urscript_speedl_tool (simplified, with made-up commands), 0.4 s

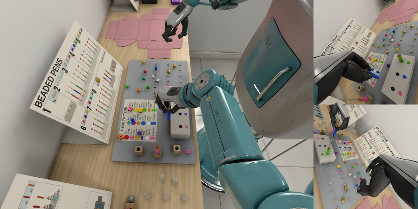R 69 447 605, 0 100 0, -88 0 -47, 15, tips 17 26 106, 17 68 108, 6 44 74. L 39 499 309, 0 100 0, 85 0 -53, 4, tips 15 -38 124, 24 -56 125, 6 -58 125. Base. Camera 660, -1 84 55, 100 1 0

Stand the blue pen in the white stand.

right: speedl(in_tool([0.000, 0.000, 0.000, 0.00, 0.00, 0.00]), a=5)
right: rq_move(215)
right: set_thumb([0.000, 0.000, 0.000])
right: set_index([0.000, 0.000, 0.000])
right: set_middle([0.000, 0.000, 0.000])
left: speedl(in_tool([0.136, 0.037, 0.033, 0.00, 0.00, 0.00]), a=5)
left: rq_move(255)
left: set_thumb([0.000, 0.000, 0.000])
left: set_index([0.000, 0.000, 0.000])
left: set_middle([0.000, 0.000, 0.000])
set_base([0.000, 0.000, 0.000])
